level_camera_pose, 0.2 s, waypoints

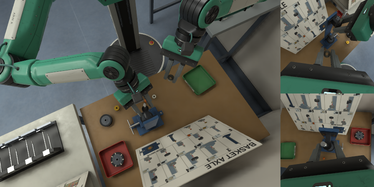R -19 522 106, 34 84 -41, -76 -1 -65, 39. L 71 470 201, -25 84 -49, -89 0 45, 20. Base. Camera 812, -6 95 30, 100 7 0
R495631277534584459424499435039 L518618300475584451411500545020 B500500500

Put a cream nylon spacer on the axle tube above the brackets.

R493630279534584459424499434039 L514606296476584451410500544011
